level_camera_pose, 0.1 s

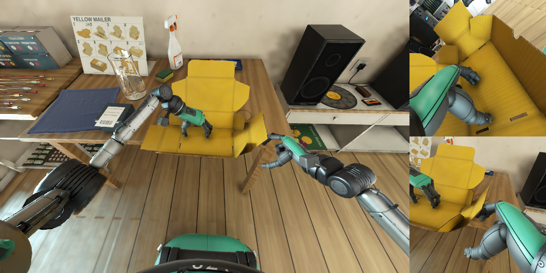R 198 436 266, -53 82 22, 13 -19 97, 68, tips 15 5 124, 23 89 125, 6 88 125, -10 41 66, -21 39 59. L -38 495 396, 1 100 1, -100 1 3, 75, tips 15 0 124, 24 -91 126, 6 -89 125, -10 -41 64, -21 -39 58. Base. Head 3 43. Camera 1262, -1 79 61, 100 1 0
R549609317447582522513481597068t500500500i500500500m500500500r500500500l500500500 L490624349501600501400501503075t500500500i500500500m500500500r500500500l500500500 B500500500 E500500

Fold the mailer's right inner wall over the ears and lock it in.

R542609316459586531521475595067m500499500r500499501 L490628349500600500400500503074t500498500i500499500m500498501
